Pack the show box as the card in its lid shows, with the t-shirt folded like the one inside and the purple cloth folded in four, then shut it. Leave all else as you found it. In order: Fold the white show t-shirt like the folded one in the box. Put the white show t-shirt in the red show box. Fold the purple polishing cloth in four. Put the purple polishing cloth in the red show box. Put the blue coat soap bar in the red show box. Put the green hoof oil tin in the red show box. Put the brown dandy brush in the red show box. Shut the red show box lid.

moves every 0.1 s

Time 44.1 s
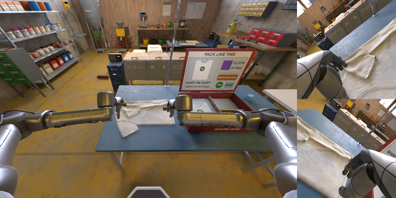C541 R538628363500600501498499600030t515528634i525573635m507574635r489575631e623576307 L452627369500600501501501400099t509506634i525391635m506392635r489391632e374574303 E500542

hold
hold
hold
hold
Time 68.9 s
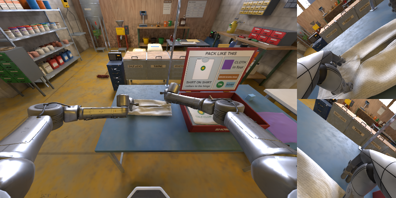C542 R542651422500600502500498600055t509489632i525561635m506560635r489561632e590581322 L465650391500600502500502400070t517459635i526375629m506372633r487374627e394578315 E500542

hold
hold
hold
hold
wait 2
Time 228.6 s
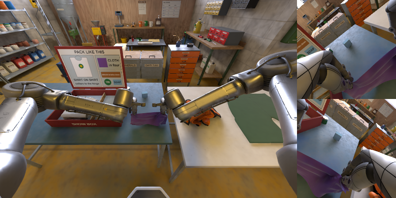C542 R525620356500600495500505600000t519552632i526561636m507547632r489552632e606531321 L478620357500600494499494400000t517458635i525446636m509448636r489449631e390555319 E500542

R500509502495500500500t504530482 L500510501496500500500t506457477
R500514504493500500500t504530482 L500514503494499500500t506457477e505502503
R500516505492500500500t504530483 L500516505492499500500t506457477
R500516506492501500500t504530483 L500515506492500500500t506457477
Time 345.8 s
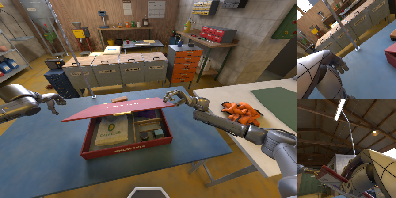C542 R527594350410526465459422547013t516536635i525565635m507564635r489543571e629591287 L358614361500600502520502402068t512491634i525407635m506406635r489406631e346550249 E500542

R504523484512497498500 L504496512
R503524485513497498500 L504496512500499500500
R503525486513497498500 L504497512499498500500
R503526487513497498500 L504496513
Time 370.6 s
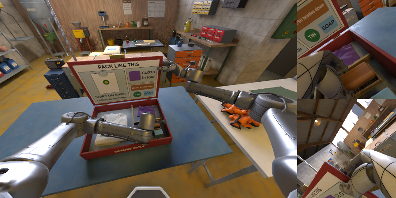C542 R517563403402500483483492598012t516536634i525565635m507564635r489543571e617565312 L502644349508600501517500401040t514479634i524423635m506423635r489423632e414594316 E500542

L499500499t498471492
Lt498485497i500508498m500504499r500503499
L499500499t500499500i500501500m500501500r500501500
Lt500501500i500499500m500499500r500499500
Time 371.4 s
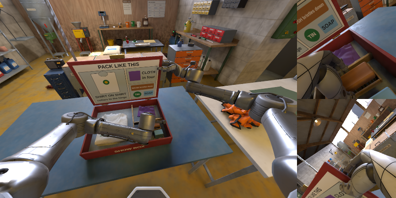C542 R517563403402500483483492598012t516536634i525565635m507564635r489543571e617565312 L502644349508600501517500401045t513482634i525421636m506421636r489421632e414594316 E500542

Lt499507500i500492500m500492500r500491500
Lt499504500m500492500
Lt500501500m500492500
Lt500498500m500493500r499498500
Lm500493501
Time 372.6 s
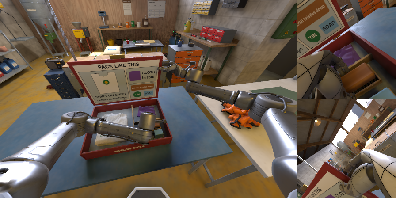C542 R517563403402500483483492598012t516536634i525565635m507564635r489543571e617565312 L503643349507600501517500401056t513485634i525413636m506413636r489412631e414594317 E500542

L498473500500501501500m500499500
L496469499499502501500i499501500m500505499e496482508
L490468499499503501500m500506499e490479507
L483469501499504502500e484478505
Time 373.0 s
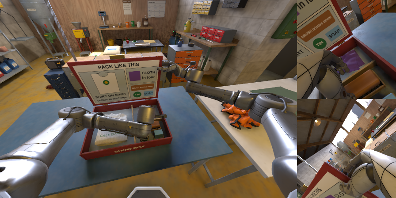C542 R517564403402500483483492598012t516536634i525565635m507564635r489543571e617565312 L501631349506600500515499401057t513485634i525413636m506411635r489412632e413587320 E500542

L478472502499504502500e479480502
L475476503499504502500e476481499
L475483502499504501500e475485495
L474487502499504501500e474485493
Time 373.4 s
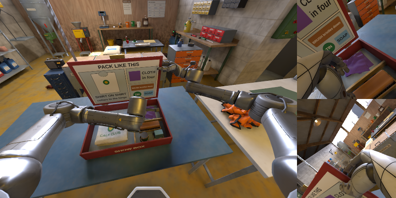C542 R517563403402500483483492598012t516536634i525565635m507564635r489543571e617565312 L491621350504600499509498400056t513485634i525414636m506413635r489412632e403580319 E500542

L474490502498504501500
L473491504498503501500
L473493504499504501500
L471493504499504501500
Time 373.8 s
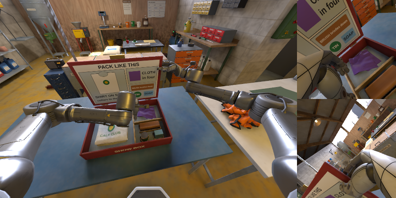C542 R517564403402500483483492598012t516536634i525565635m507564635r489543571e617565312 L480617352502600497503496400056t513485634i525414636m506413635r489412632e392574315 E500542

L469494504499504501500
L468494504499504501500e471484483
L467495505499504501500e471482482
L465496506499504501500
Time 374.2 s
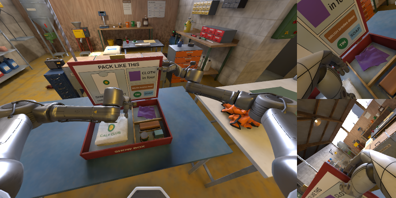C542 R517564403402500483483492598012t516536634i525565635m507564635r489543571e617565312 L467615354500600495497495400056t513485634i525414636m506413635r489412632e379568308 E500542

L464496506499504500500
L467497505499503500500
L474498504499502501500
L483499503
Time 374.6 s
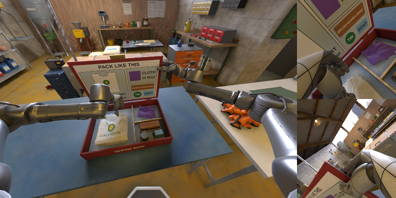C542 R517563403402500483483492598012t516536634i525565635m507564635r489543571e618565312 L455614356500600493493493400056t513485634i525414636m506413635r489412632e369562299 E500542

hold
L499500499500500500500
hold
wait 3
L501499499
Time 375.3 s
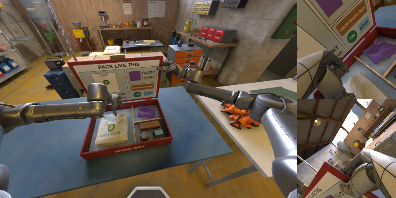C542 R517563403402500483483492598012t516536634i525565635m507564635r489543571e617565312 L452614357499600493492493401056t513485634i525414636m506413635r489412632e368562298 E500542

hold
hold
hold
L489499499
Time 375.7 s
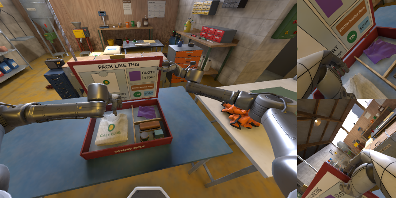C542 R517563403402500483483492598012t516536634i525565635m507564635r489543571e617565312 L452614357499600493492493401056t513485634i525414636m506413635r489412632e368562298 E500542

L476499499
L462499499
L455498500e476480469
L452498499501499500500
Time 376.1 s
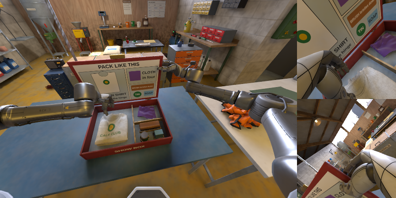C542 R517563403402500483483492598012t516536634i525565635m507564635r489543571e618565312 L438614357499600493492493401056t513485634i525414636m506413635r489412632e360556288 E500542

L453497497
L453497496
L453498495
L453498494501499500500
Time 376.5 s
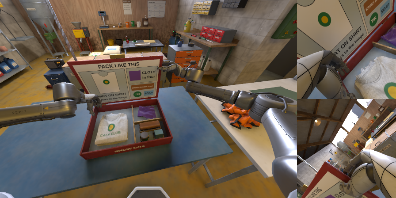C542 R517563403402500483483492598012t516536634i525565635m507564635r489543571e618564312 L416613356499600494493494400056t513485634i524414636m506413635r489412632e352547273 E500542

L453498493
L454497492501499500500
L454497491501498500500
L455497489501498500500
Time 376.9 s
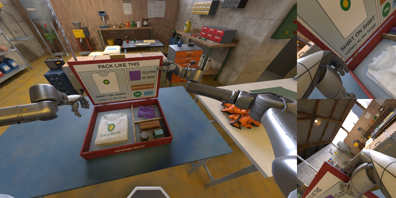C542 R518563403402500483483492598012t516536634i525565635m507564635r489543571e618565312 L397612353500600495495495400056t513485634i524414636m506413635r489412632e348537259 E500542

L455497488501497500500
L455497487501497500500
L455497486502497501500
L455496484502497501500
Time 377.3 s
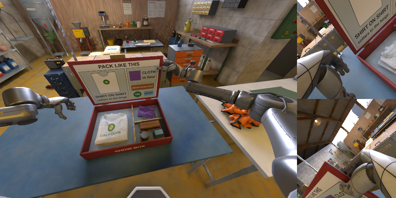C542 R518563403402500483483492598012t516536634i525565635m507564635r489543571e618565312 L377612348500600497499497400056t513485634i524414636m506413635r489412632e348527248 E500542

L456496483501497500500
R501499496501499500500 L456496482501497500500
R502499494502499501500 L458496482502497500500
R503500491504499501500 L465497484
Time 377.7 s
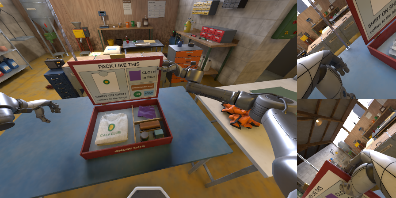C542 R518563402402500482482490598012t516536634i525565635m507564635r489543571e618565312 L361610342500600499502499400056t513485634i524414636m506413635r489412632e350517239 E500542

R503500488505498501500 L475497488501498501500
R504502484506497501500 L488498493
R505503480508497501500
R505504477509497501500
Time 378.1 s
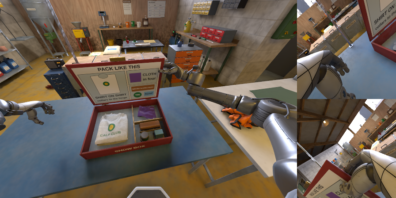C542 R519564395402501478479480596012t516536634i525565635m507565635r489543571e620569309 L354610339500600500504500400056t513485634i524414636m506413635r489412632e351515237 E500542

R505505474510496501500
R506506472511495501500 L501499499
R506508472512495501500
R506510472512495501500
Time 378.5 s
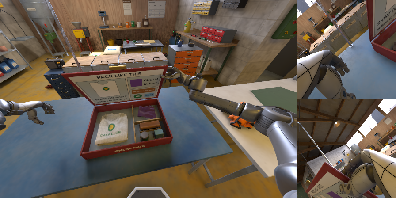C542 R521568384404504473473465590012t516536634i525565635m507564635r489543571e624575304 L354610339500600500504500400056t513485634i524414636m506413635r489412632e351515237 E500542

R506510473512495501500
R506511473512495501500
R506513473513496501500t500501500
R506514474513496500500
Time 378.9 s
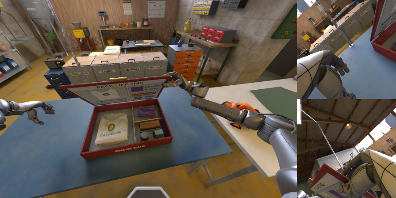C542 R523573372405509469469449580013t516535634i525565635m507564635r489543571e627580298 L354610339500600500504500400056t513485634i524414636m506413635r489412632e351515237 E500542

R505515475512495500500t500502500
R505516476512495500500
R505517476512496500500
R505518477512496499500t501504500
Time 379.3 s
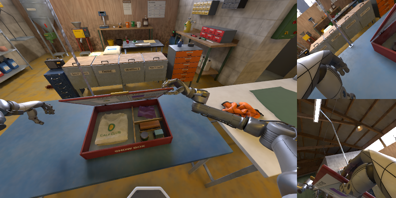C542 R525580362407515466464436568014t516534635i525565635m507564635r489543571e628585293 L354610339500600500504500400056t513485634i524414636m506413635r489412632e351515238 E500542

R505518478512496499500
R504520479513496499500t501505499
R504520480513496499500
R504521481512496499500t501505499
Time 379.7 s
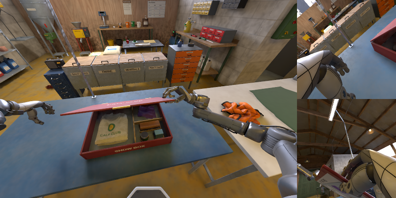C542 R526589354409523465460426554013t516536635i525565635m507564635r489543571e629588290 L354610339500600500504500400056t513485634i524414636m506413635r489412632e351515238 E500542

R504522482512497499500
R504523482513497498500
R504523483513497498500t501504498
R503524485513497498500
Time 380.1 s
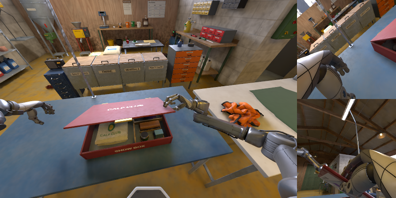C542 R527598347411531466457419540012t516537635i525565635m507564635r489543571e629592287 L354610339500600500504500400056t513485634i524414636m506413635r489412632e351515238 E500542

R503525486512497498500
R503524488512498498500
R503524489511498498500
R503523491511498498500
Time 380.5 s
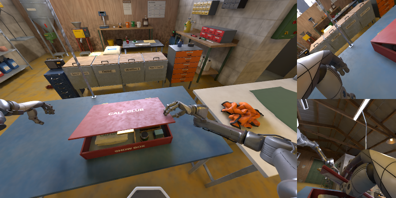C542 R528611342413539470454414523012t516537634i525565635m507564635r489543571e628596284 L354610340500600500504500400056t513485634i524414636m506413635r489412632e351515238 E500542

R503521492510498498500
R503520493510499498500t501504500
R503519494509499498500
R502516495508499498500
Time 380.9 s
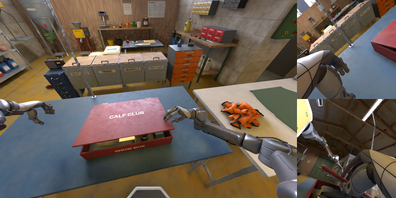C542 R529620340414545475451413510012t516536635i525565635m507564635r489543571e627598283 L354610339500600500504500400056t513485634i524414636m506413635r489412632e351515238 E500542

R501514496507499499500
R501511496506500499500
R501509497504500499500
R501506498503500499500
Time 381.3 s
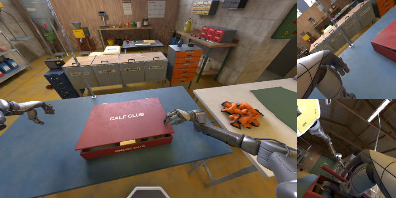C542 R530625339415547478451413504012t516536635i525565635m507564635r489543571e626600282 L354610339500600500504500400056t513485634i524414636m506413635r489412632e351515238 E500542

R501504498502499499500
hold
R501499499501500500500
hold
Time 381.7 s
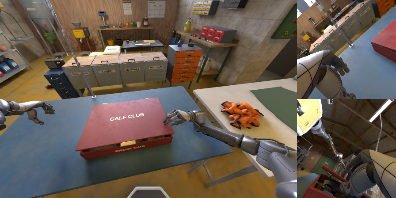C542 R530626339415548478450413502012t516536635i525565635m507564635r489543571e626600282 L354610339500600500504500400056t513485634i524414636m506413635r489412632e351515238 E500542

Rt501504498
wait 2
R503501499
R505503499
R507505499
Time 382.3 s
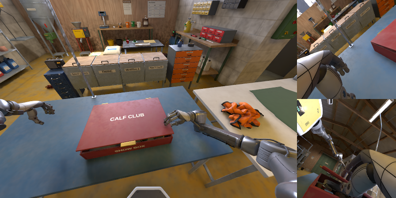C542 R530627339415548479450413502012t516537634i525565635m507564635r489543571e626601282 L354610339500600500504500400056t513485634i524414636m506413635r489412632e351515238 E500542

R507504500t501504500
R507503500
R507502500
R506501500
